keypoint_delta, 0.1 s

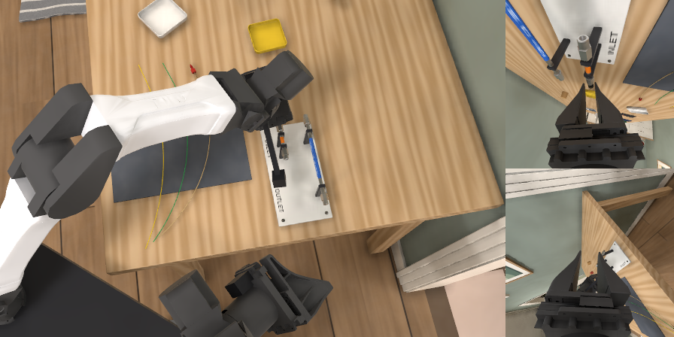R 90 741 74, 65 43 63, -49 87 -9, 30. L 39 844 404, 16 80 57, -94 30 -16, 17. Camera 912, -1 94 33, 100 1 0

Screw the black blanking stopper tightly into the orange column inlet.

R500500500498503500502496501 L511498502474501495476510495
